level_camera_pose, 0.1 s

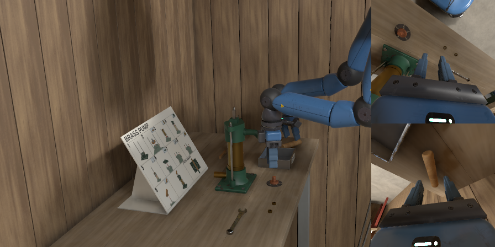R 435 649 1979, 29 94 19, -56 0 83, 52. L 262 583 1496, 1 100 2, -4 2 -100, 30. Base. Camera 1497, -2 27 96, 100 6 0
R609662745529594519444500583052 L565646624501600502496502400030 B500500500

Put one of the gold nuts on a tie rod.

L565656616500600501509501400030
